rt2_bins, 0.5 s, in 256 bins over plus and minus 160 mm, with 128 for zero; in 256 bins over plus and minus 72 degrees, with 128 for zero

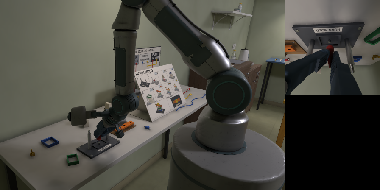R 469 215 70, 64 12 -76, 4 98 19, 10. Base. Camera -284 595 542, 73 -60 -33, -62 -78 5

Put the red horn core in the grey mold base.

0 128 128 119 128 128 128 238 128 128 128
